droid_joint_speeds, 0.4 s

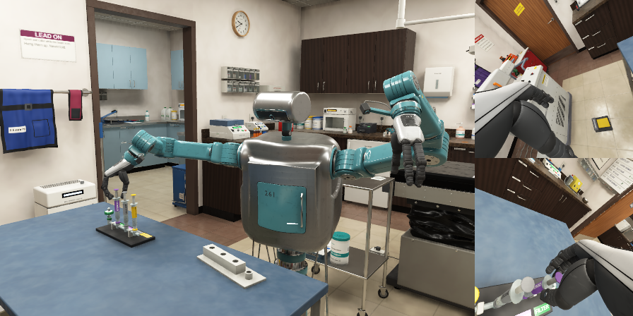R joints 118 80 -93 108 59 -98 82, 487 -514 152, 0 0 -100, 49 -87 0, 26, tips 13 25 124, 24 67 126, 6 66 125. L joints 134 60 -84 83 77 -98 39, 547 429 336, 0 0 -100, -94 -35 0, 96, tips 15 12 123, 21 -106 124, 4 -106 125. Torso joints 228. Base. Camera 1430 448 508, -88 -44 -17, -45 90 0

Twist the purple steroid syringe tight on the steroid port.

[0.30, -0.09, 0.34, -0.17, 0.17, -0.37, -0.51, 0.60, 0.001, 0.004, 0.000, 0.000, 0.000, 0.000, 0.000, 0.000, 0.000, 0.00, 0.00, 0.00, 0.00, 0.00, 0.00, 0.00, 0.00, 0.000, 0.000, 0.000, 0.000, 0.000, 0.000, 0.000, 0.000, 0.000, 0.000, 0.000, 0.000, 0.000]
